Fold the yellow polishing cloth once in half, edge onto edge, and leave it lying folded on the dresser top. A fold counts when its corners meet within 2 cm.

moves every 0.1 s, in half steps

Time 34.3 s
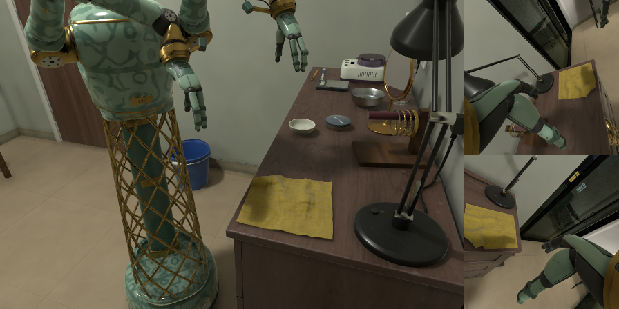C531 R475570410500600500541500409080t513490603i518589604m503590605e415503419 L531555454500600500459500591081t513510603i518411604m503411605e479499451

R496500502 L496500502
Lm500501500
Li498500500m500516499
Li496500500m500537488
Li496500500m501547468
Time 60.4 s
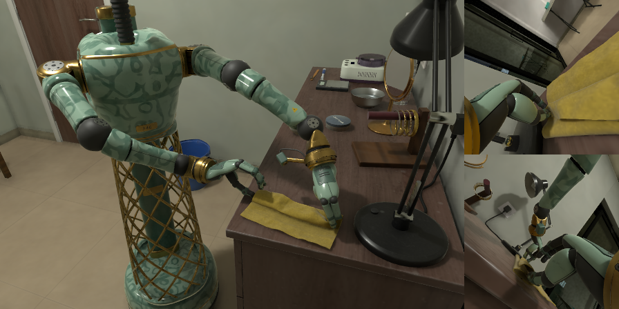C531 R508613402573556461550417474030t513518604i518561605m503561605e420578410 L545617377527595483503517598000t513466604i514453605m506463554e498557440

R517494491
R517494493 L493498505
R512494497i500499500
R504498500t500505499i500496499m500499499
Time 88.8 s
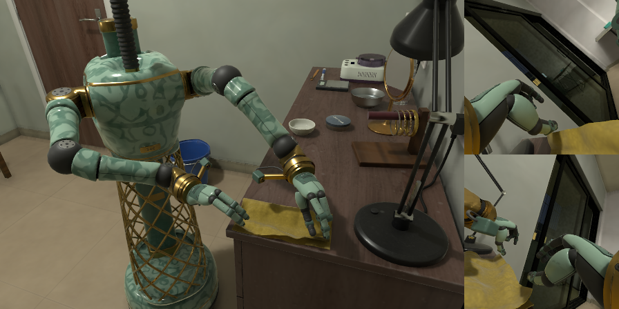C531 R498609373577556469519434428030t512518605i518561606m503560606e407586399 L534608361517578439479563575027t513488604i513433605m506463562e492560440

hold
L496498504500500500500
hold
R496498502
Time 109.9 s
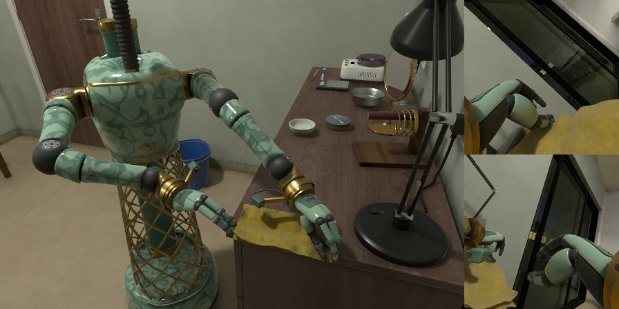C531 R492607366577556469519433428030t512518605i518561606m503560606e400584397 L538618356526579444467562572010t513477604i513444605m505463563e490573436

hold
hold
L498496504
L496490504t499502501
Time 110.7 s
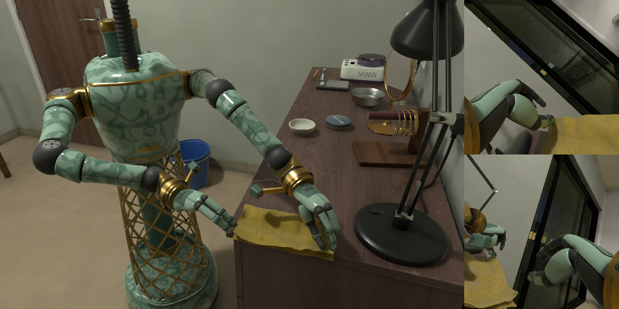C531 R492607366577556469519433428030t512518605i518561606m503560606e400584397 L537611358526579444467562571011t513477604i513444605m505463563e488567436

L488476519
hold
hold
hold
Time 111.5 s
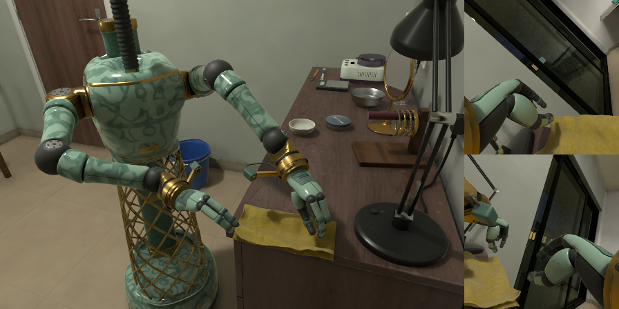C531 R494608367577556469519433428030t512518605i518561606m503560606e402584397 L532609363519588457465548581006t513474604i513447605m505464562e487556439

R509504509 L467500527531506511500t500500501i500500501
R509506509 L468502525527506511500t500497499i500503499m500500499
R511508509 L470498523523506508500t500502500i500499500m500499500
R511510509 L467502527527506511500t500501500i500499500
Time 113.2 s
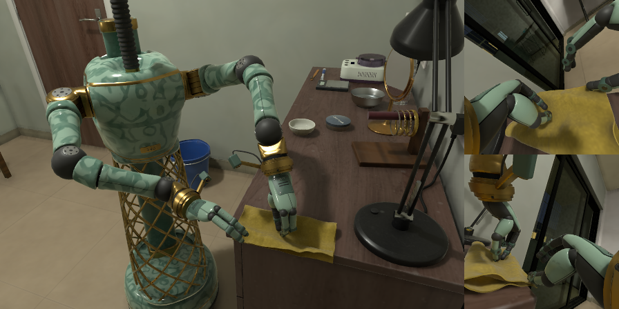C531 R498616369577556469519434428030t512518605i518561606m503560606e407590400 L519619374501600497469503595000t513467602i514455603m505463560e506557450

Li501504499m500500497
Lt499508503i498491503m500500503
Lm500501503
hold
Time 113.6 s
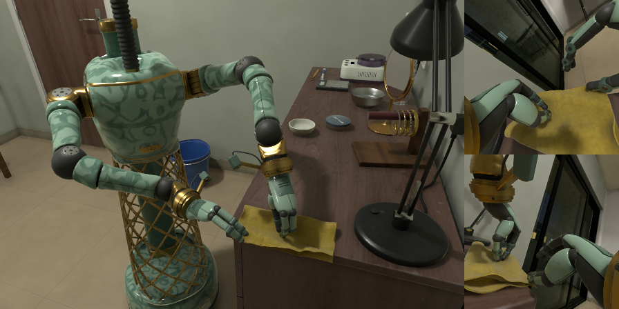C531 R498616369577556469519433428030t512518605i518561606m503560606e407590400 L519619373501600497469503595000t513469603i513451605m506463561e506558450

Lt500507502i500496501m500500501
L496500504t500506501
Lt500506501i500499500
hold
hold
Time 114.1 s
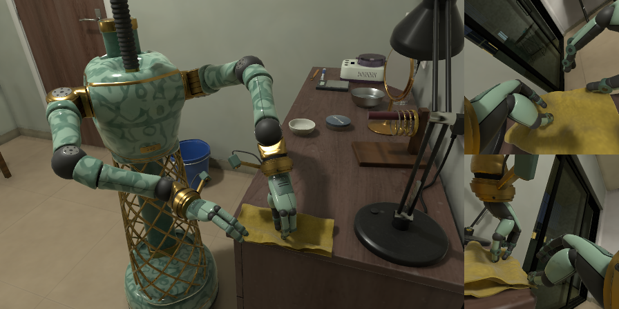C531 R498616369577556469519433428030t512518605i518561606m503560606e407590400 L519618373501600497469503595006t513474604i513447605m506463562e506557450

R496498502 L495502508
R494498499 L495502510
L499502516
L502502520
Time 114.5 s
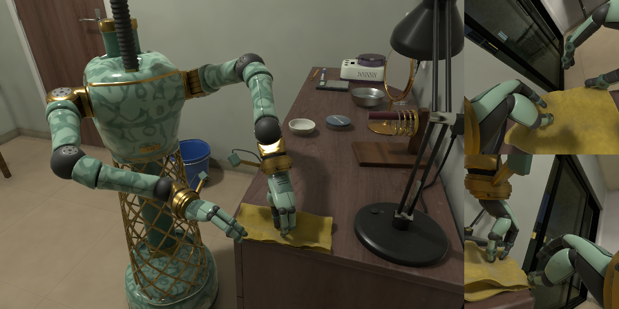C531 R497616369577556469519433428030t512518605i518561606m503560606e406590400 L519618375501600497469503595006t513474605i513447605m506463562e507556451

L504502522
L506502525
L507502529
R498498502t500496500i500503500m500504500 L507502533
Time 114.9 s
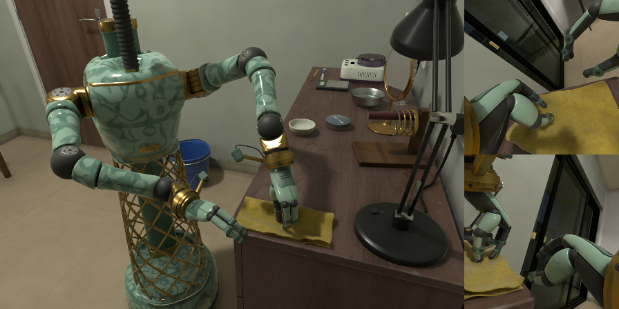C531 R497616369577556469519433428030t512518605i518561606m503561606e407590400 L521618380500600496469504595006t513475605i513447605m506463562e508553454

R496492504498498502500t500488500i500511500m500512500 L507502535t499503500
R496482504498498504500t500481500i500519500m500519500 L509502537
R491472507495496508500 L507502533t499502500
R483462510493494511500 L504502526
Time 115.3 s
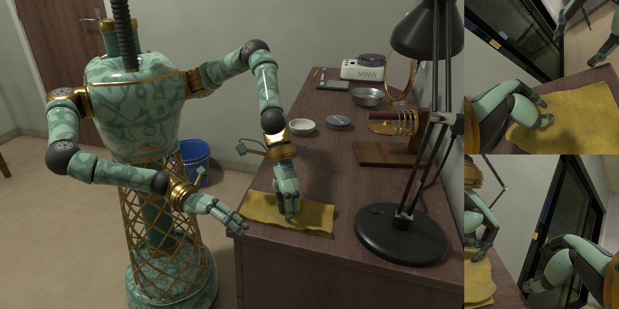C531 R496611370575558469524432430066t512501605i518579606m503579606e405586399 L523619387500600496469504595007t513475604i513447605m506463562e510550459

R474460518491494515500 L502502518t499501501
R466462525488494517500 L501500512t499505501i500497500
R459468530488494517500 L499496508
R457474534488492519500 L498490504t499507500i500496500
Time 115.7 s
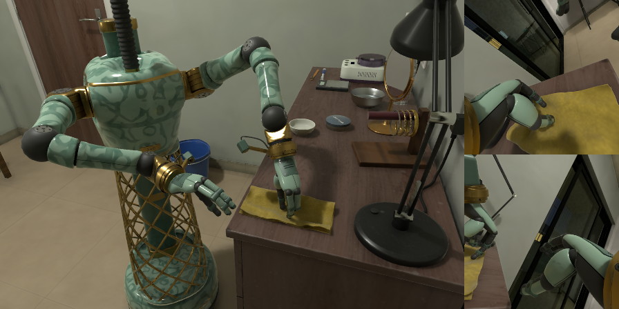C531 R488604375569565467536431438069t512498604i518580606m503580606e399576396 L524618388500600497469503595011t512478605i513445605m506463562e511549461

R455480534490492519500 L496474504496500498500t499514499i499488500
R453484536490492517500 L495458510492500495500t500518499i499481500
R452488538488492517500e464476499 L494442522490500495500t501520500i500478500
R453492536488494519500 L495432532488500497500t501513500
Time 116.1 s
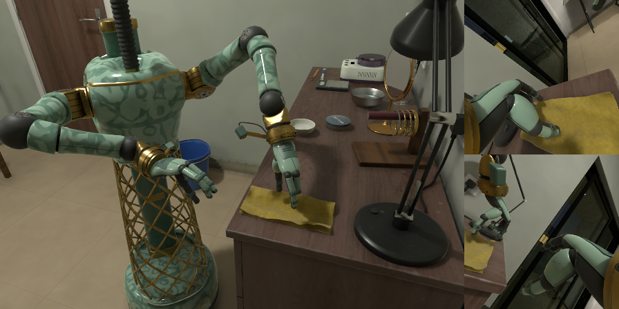C531 R478601383561571465549432446069t512498604i518580606m503580606e390567396 L523608391503600491469510595042t512498605i512424606m506463562e510543466

R457494534490494517500 L496432546486500495500e499464558
R459496532491492515500 L497440556486498495500
R463500527493494515500 L494450562486500497500
R470502521493496511500 L495460560488500497500
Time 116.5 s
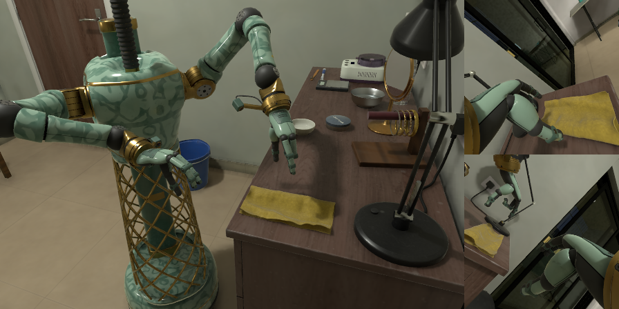C531 R470600389554576463559435453069t512498604i518580606m503580606e384562397 L523595403506598480470521593048t513502604i513420605m506463562e508534481

R479502514495498508500 L496474548492500497500
R485500509497498506500 L495486534496500498500
L496494518
hold
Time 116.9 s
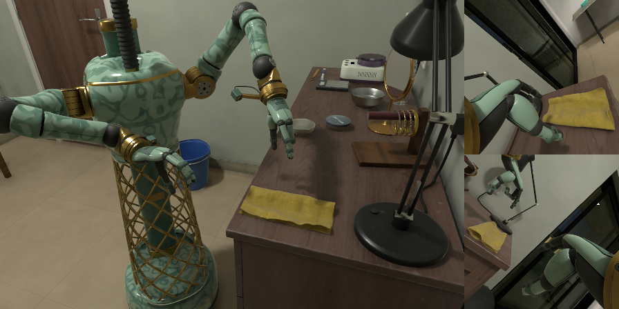C531 R467600391552577462562436455069t512498604i518580606m503580606e383560397 L523592409507597477470524592048t513502604i513420605m506463562e506532490

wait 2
L496500502
hold
R498500504
hold
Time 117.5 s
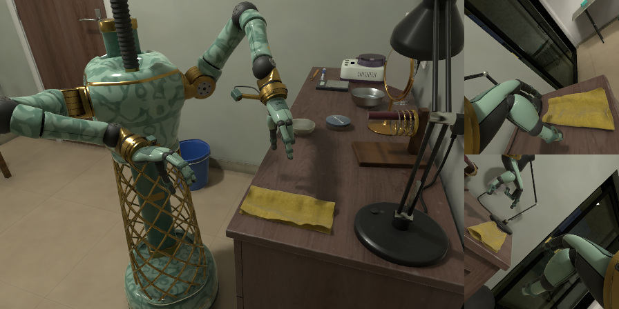C531 R467600391552577462562436455069t512498604i518580606m503580606e383560397 L523592408507597477470524592048t513502604i513420605m506463562e505532490

R498502502
hold
hold
hold
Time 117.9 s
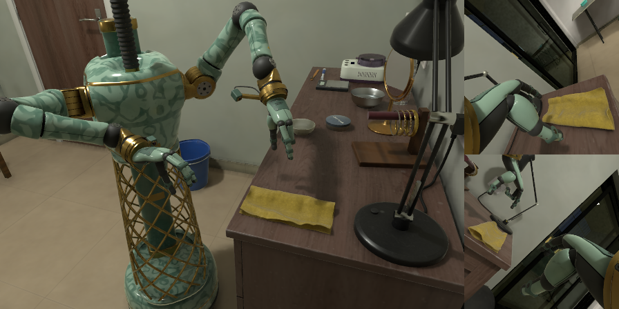C531 R468601391552577462562436455069t512498604i518580606m503580606e383560397 L523592408507597477470524592048t513502604i513420605m506463562e505532490

hold
hold
hold
hold
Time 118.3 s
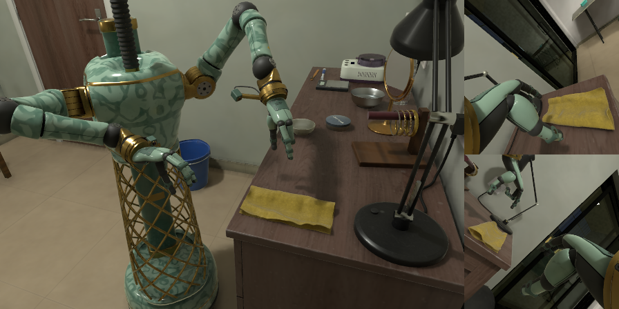C531 R467601391552577462562436455069t512498604i518580606m503580606e383560397 L523592408507597477470524592048t513502604i513420605m506463562e505532490

hold
hold
hold
hold
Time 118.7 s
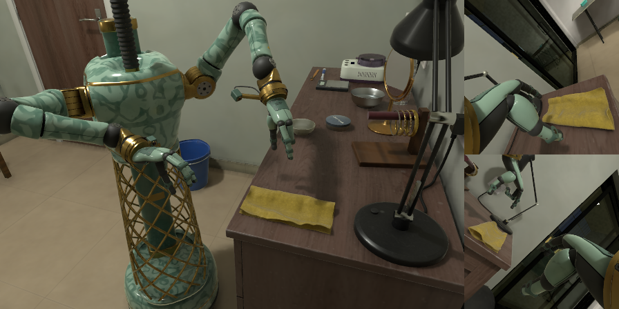C531 R467601391552577462562436455069t512498604i518580606m503580606e383560397 L523592408507597477470524592048t513502604i513420605m506463562e505532490

done
